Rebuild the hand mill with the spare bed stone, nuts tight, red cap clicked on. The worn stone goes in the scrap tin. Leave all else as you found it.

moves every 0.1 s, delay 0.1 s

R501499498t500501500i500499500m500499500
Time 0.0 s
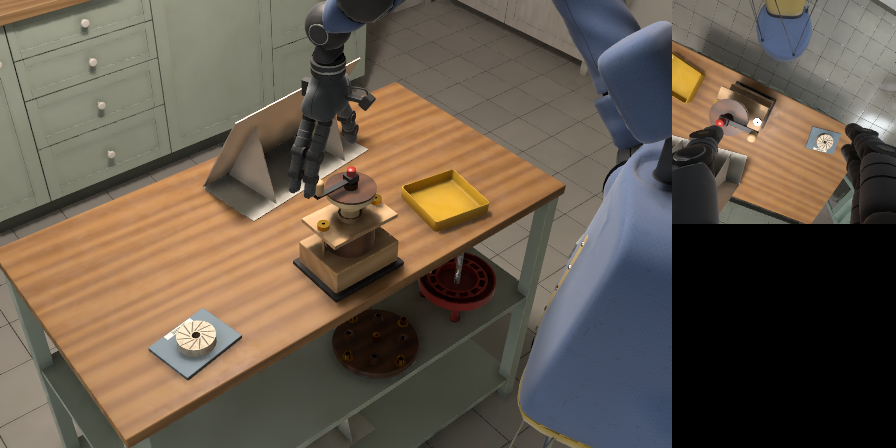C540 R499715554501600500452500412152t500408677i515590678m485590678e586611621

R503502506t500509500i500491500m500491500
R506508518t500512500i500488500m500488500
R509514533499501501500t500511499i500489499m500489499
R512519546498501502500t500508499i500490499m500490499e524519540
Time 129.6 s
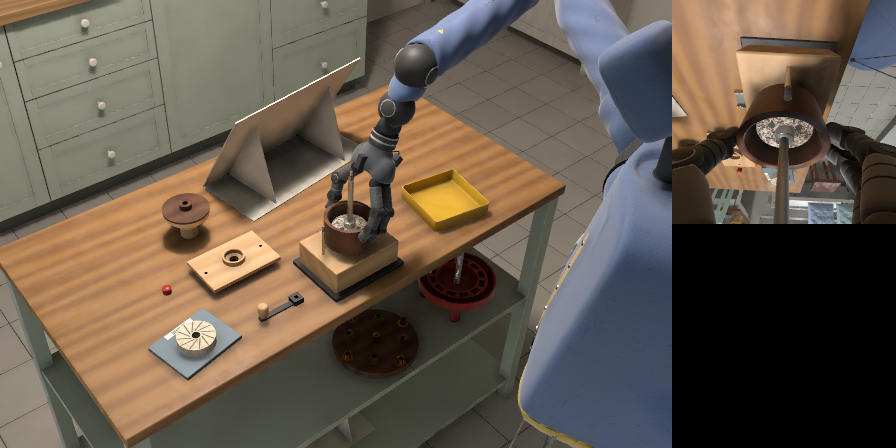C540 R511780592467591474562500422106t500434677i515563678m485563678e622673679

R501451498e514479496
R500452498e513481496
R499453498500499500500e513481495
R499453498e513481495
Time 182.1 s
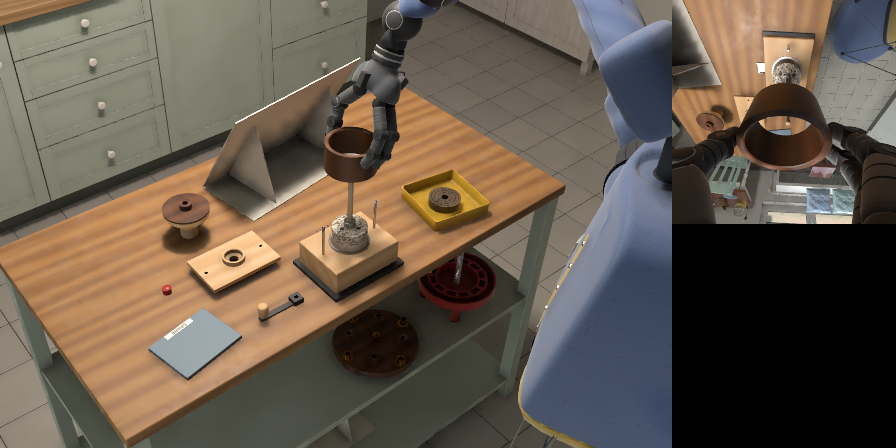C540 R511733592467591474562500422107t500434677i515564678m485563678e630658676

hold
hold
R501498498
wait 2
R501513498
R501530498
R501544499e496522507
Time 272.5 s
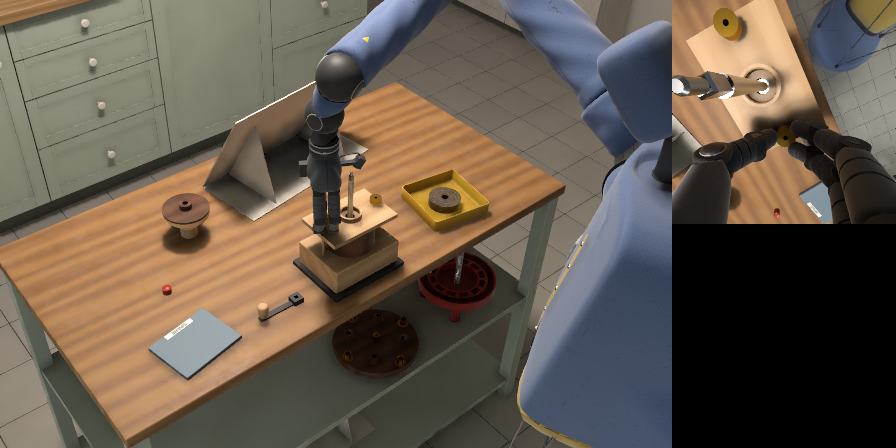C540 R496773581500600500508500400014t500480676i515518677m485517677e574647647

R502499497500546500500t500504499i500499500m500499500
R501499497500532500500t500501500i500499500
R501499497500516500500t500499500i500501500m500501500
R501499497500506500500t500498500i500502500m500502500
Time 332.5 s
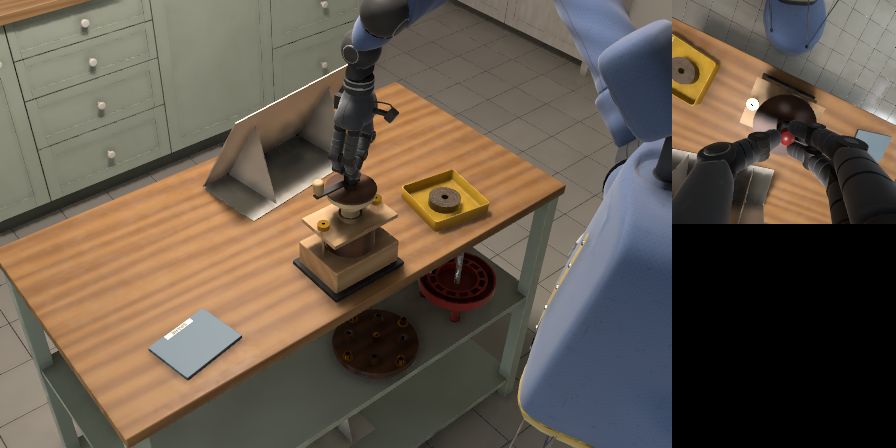C540 R512746592498600495450495414007t500485675i515515677m485515677e602637657

R501496499t500497500i500503500m500503500
R501496499t500497500i500504500m500504500
R501495499t500501500i500500499m500500499
R501488499t500492500i500508500m500508499
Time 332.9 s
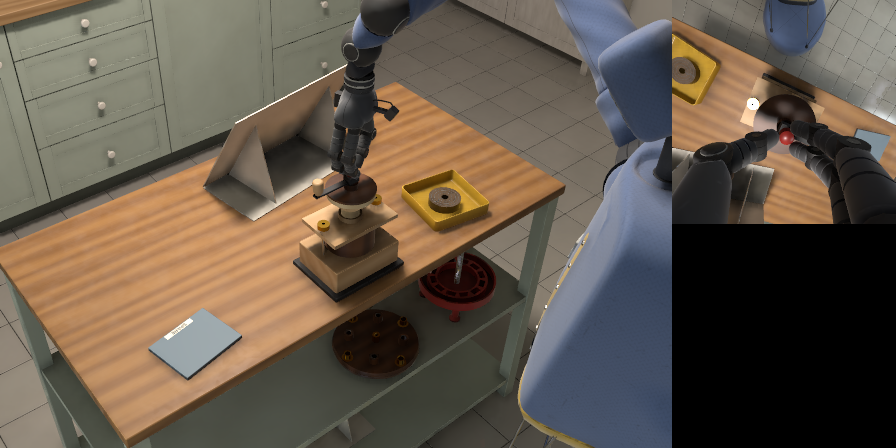C540 R512745592497600495450495414014t500481675i515518677m485518678e603637657

R502478498t500483501i500517501m500517501
R508467496t500478501i500522501m500521501e514486496
R514460494e521480494
R517457492t500491500m500508500e527470487
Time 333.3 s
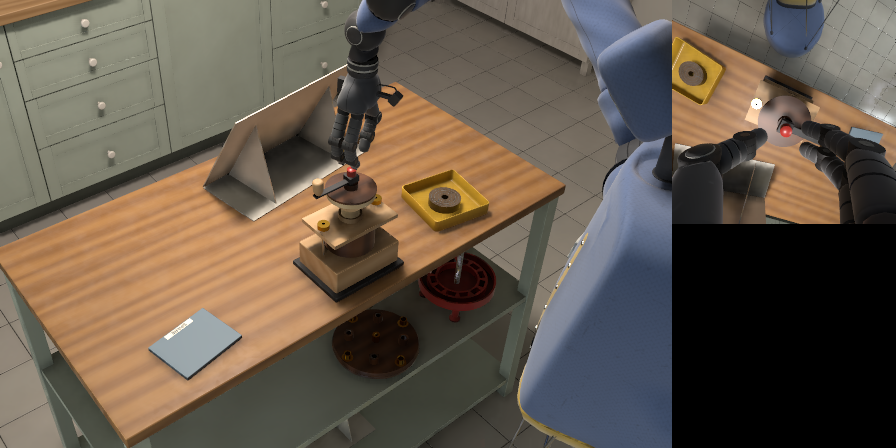C540 R514734592497600495450495414049t500464676i515535678m485535678e607633655

R518461492e527470486
R514470493m500502500e520480490
R509480495e515486492
R504490498e509491494
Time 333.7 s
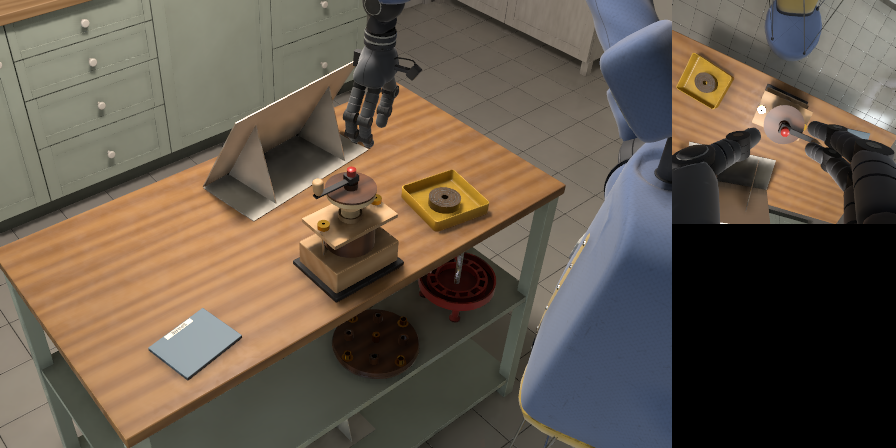C540 R521720589497600496450495414060t500458676i515540678m485540678e617621650

hold
R501498498
hold
hold
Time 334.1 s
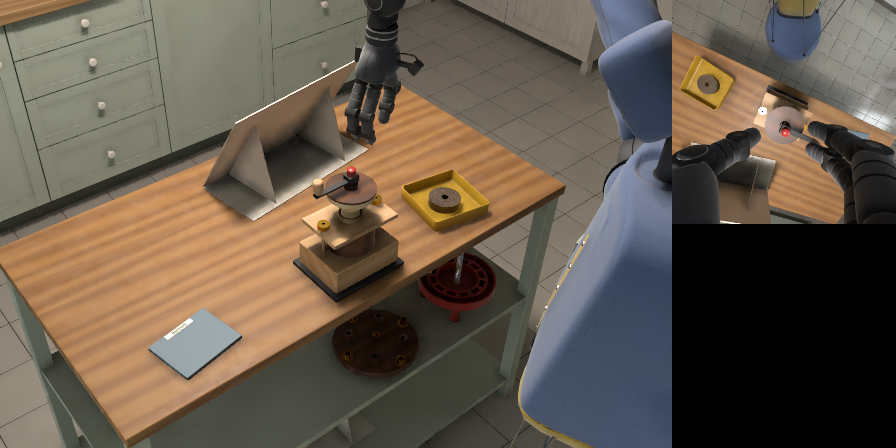C540 R521718589498600495450495414060t500458676i515540678m485540678e619618648

hold
R500499498
hold
hold
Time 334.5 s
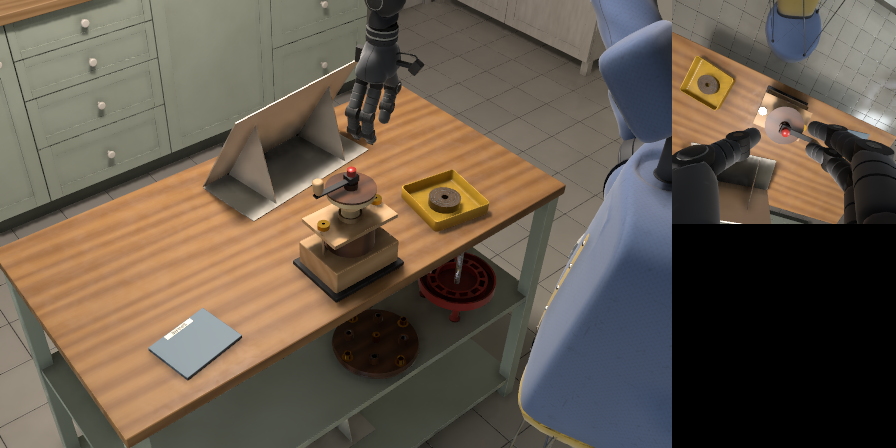C540 R521718589498600495450495414060t500458676i515540678m485540678e619618648

hold
hold
hold
hold
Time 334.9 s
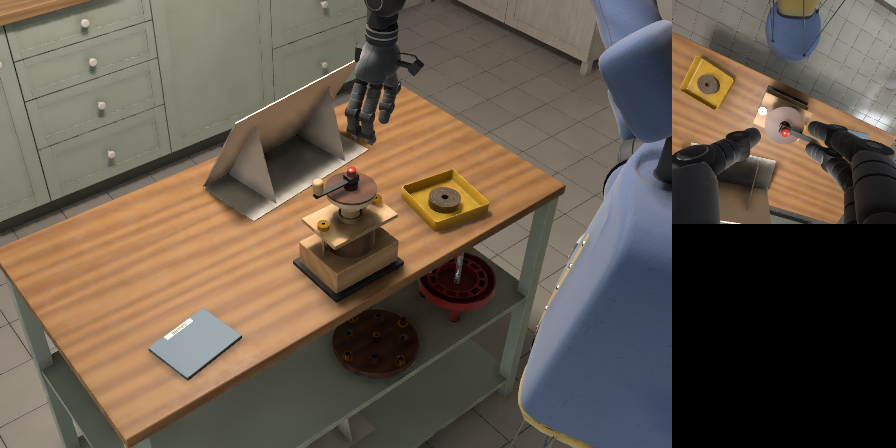C540 R521718589498600495450495414060t500458676i515540678m485540678e619618648

done
